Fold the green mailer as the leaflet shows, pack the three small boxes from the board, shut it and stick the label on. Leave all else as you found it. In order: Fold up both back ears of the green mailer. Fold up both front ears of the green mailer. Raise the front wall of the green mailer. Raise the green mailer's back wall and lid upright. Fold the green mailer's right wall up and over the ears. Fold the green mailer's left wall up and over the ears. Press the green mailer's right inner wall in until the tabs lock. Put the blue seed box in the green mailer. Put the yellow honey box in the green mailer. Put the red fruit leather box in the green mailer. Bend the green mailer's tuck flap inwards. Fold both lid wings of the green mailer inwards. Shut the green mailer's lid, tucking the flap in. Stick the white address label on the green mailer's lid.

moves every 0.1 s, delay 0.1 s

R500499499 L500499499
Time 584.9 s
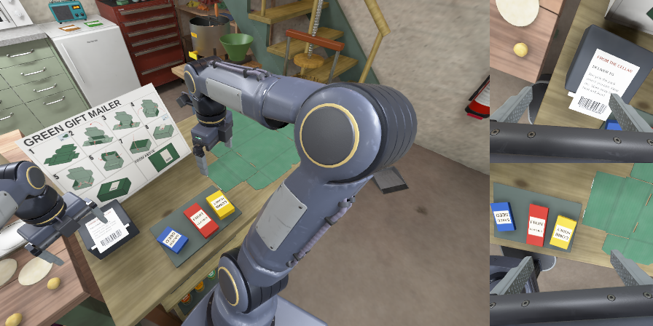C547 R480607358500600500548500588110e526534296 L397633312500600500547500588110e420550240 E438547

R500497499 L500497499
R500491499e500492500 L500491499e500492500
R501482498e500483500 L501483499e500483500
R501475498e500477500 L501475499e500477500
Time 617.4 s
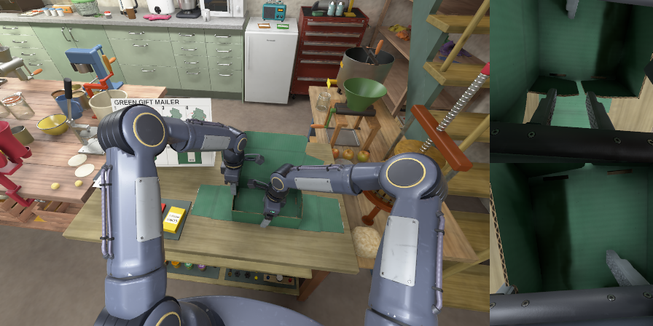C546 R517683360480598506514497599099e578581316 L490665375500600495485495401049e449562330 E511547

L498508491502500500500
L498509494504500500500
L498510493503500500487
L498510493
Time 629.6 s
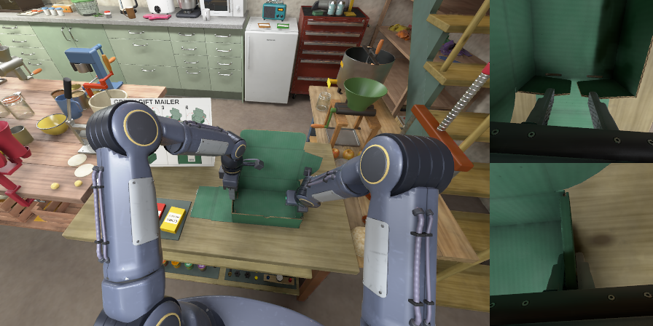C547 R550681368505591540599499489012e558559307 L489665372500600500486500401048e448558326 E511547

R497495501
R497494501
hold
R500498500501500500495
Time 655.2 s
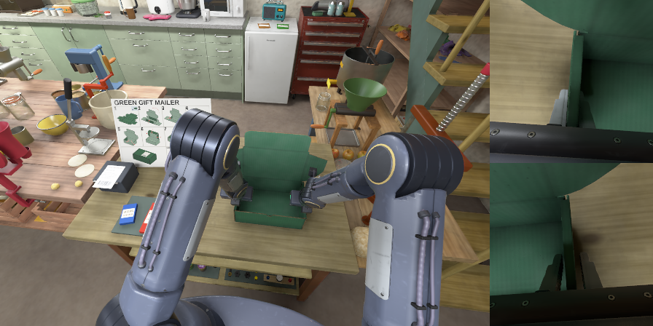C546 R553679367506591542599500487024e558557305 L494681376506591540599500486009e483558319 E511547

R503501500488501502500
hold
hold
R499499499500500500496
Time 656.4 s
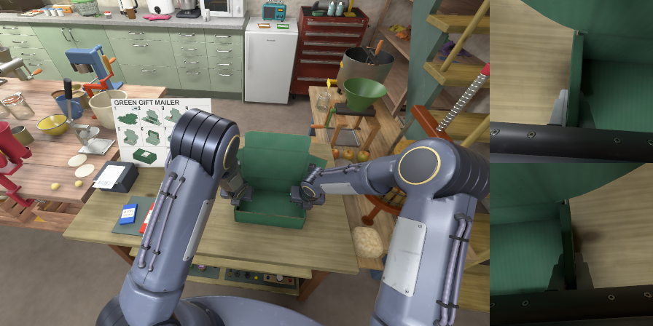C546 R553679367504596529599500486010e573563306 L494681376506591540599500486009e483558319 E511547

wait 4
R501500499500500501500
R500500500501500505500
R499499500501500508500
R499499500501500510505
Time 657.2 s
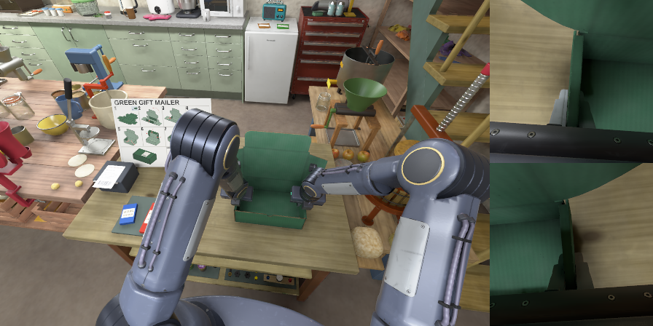C546 R553679367502595530599503486010e575563306 L494681376506591540599500486009e483558319 E511547

R498498500501500513505 L499505501
R497498500502500514505
R497497499502499515505
R496497499502499515505
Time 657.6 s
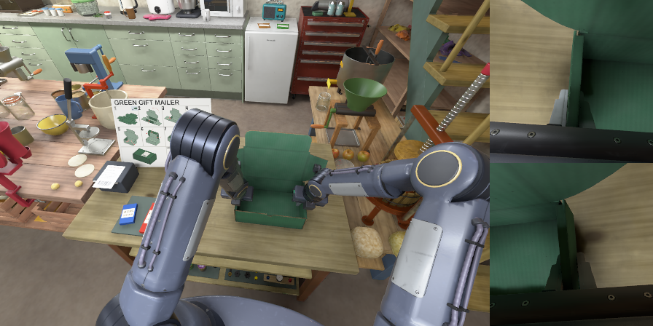C546 R553679367493595531598512486016e580564304 L494681376506591540599500486009e483558319 E511547

R497496499502500513505
R498497500501500510505
R498497500501500507505
R498497499501499505505
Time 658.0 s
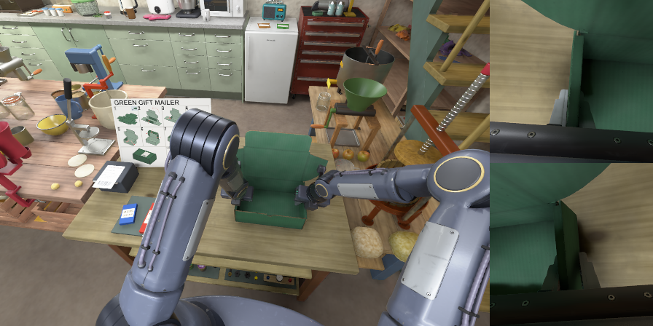C546 R552679368484593532597521486021e587566303 L494681376506591540599500486009e483558319 E511547

R499497499501500505505
hold
R499498499501500504511
R498498500
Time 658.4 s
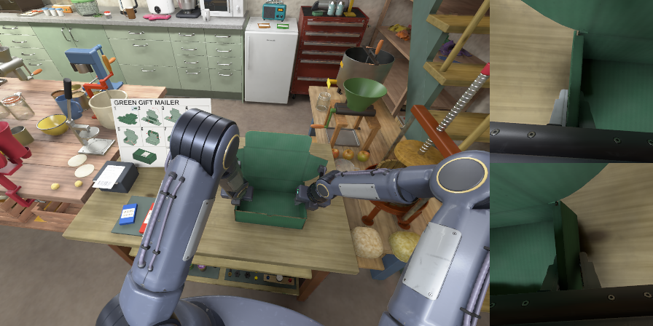C547 R552679368483593533596522486028e588567302 L494681376506591540599500485009e483558319 E511547

hold
R497501500
R497501499500500501496
R498496498497500496500
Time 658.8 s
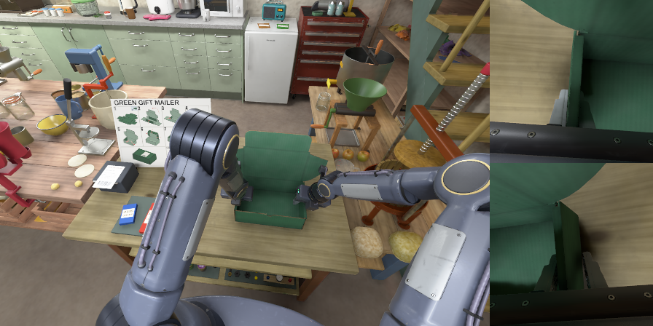C546 R551679368480592533596525487033e590568302 L494681376506591540599500485009e482558319 E511547

R500488495494499490500
R500481494491499486500
R501479493490500484500
R500478492490501484500
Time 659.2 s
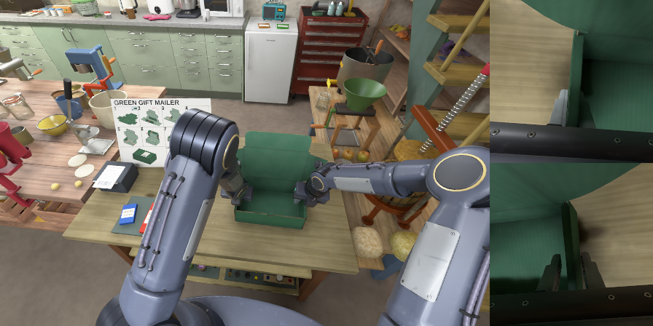C546 R552674366493597524598511486029e585564302 L494681377506591540599500485009e482558319 E511547

R501478492491500484500
R501483494493500488500
R500492497496500494500
hold
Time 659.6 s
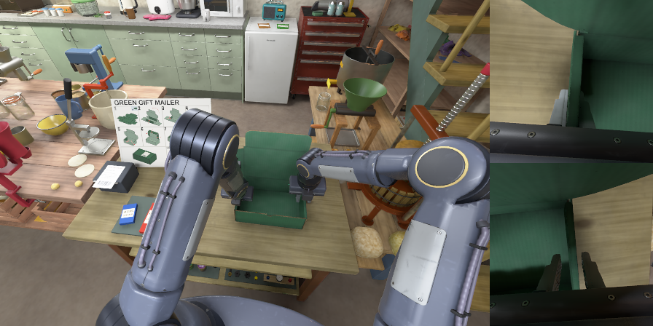C546 R552666363512598513598490485029e575559302 L494681377506591540599500485009e483558319 E511547

R499500500500500500492
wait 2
R500499499
hold
R500499499500500500492
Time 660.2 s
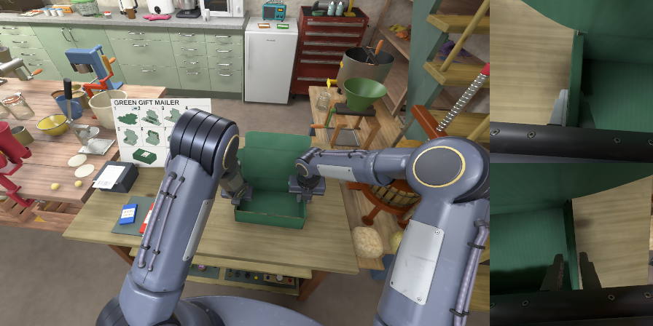C546 R552666363512599512598490485021e575559303 L494681376506591540599500485009e483558319 E511547

hold
R498500500500500500495
hold
R498500500500500500496
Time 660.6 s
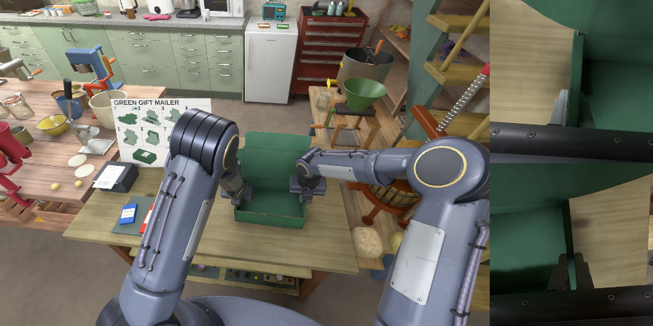C546 R553666363512599512598490485010e575559303 L494681377506591540599500485009e482558319 E511547

hold
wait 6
R497500499501500503500
R497499499502500509500
R497499499502500514500
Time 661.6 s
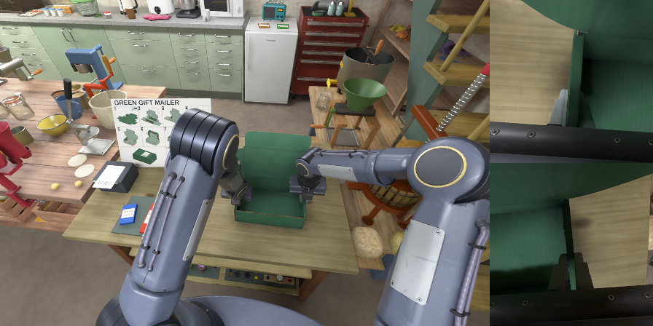C546 R553666363511599512598491485010e575559302 L494681377506591540599500485009e483558319 E511547

R497499500502500516500
R498499500502500516500
R497499500502501516500
R497499500503501517500
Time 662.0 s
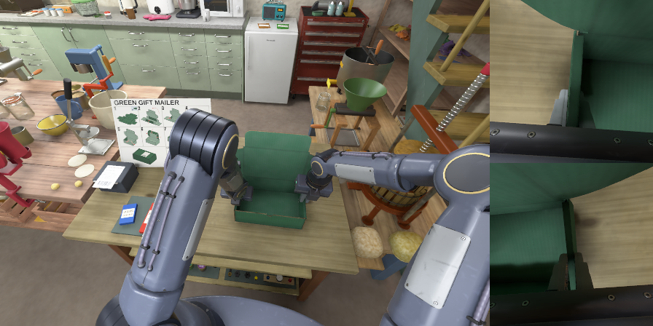C546 R552666363492599515598510486009e585561299 L494681377506591540599500485009e482558319 E511547

R497499500503501517500
R497499500502501513500
R497499500501501507500
hold
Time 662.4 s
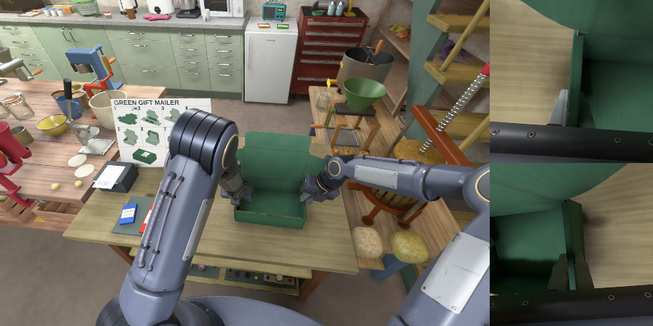C546 R552666363472594518594530487011e596565295 L494681377506591540599500485009e482558319 E511547

hold
R499499499500500500500
hold
hold
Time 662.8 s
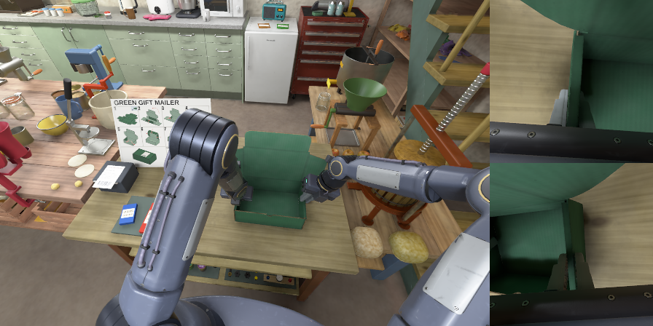C546 R552666363471594518594531487011e597565295 L494681377506591540599500485009e482558319 E511547

hold
R499500500500500500516
hold
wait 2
R499499499
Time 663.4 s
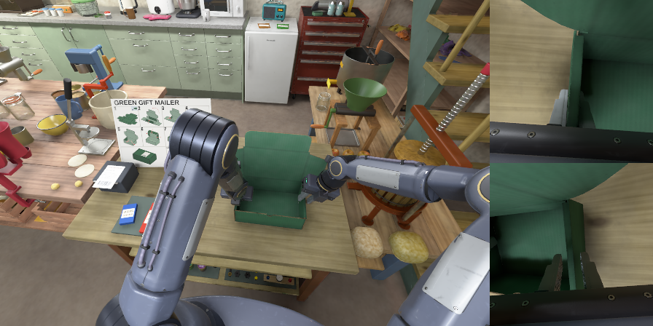C546 R552666363471594518594531487027e597565295 L494681377506591540599500485009e482558319 E511547

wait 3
R500500500
R500501502502501494500
R500502505503502487500
R498502507504502482500
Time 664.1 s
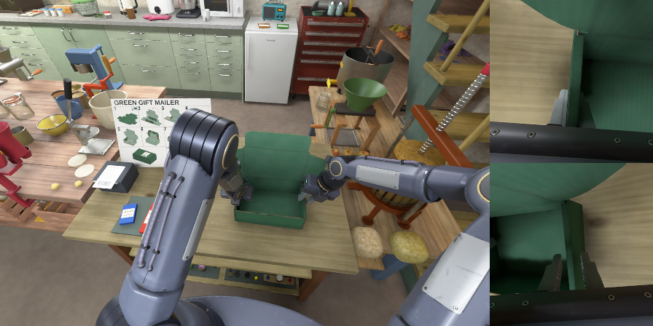C546 R552666363474595519595529486027e595565295 L494681377506591540599500485009e482558319 E511547

R500503507504502481500
R501507505506501484500
R501512503508501488500
R499517501509500493500
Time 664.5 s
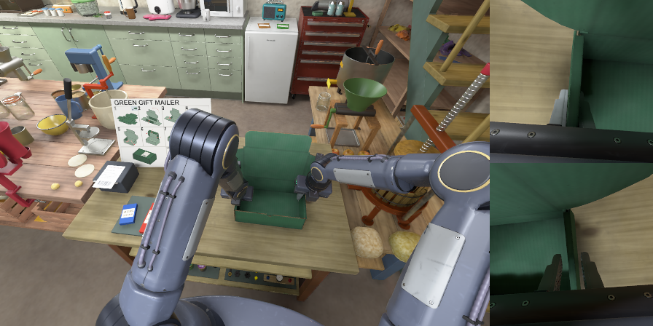C546 R553668366498597525599506485027e580558300 L494681377506591540599500485009e482558319 E511547

R499519500510500497500
R499520500510500498500
R499518499509500499500
R498511499506500499500
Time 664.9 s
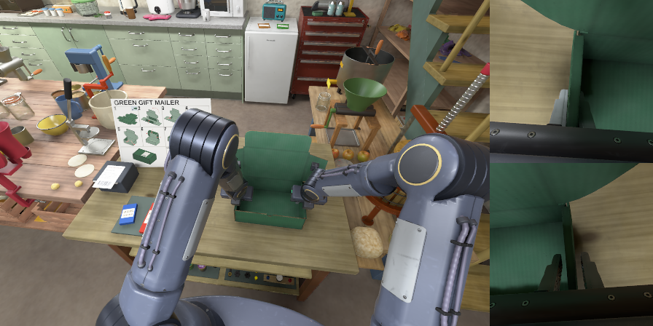C546 R553676367504593538599501485027e566557303 L494681377506591540599500485009e482558319 E511547

hold
hold
hold
hold
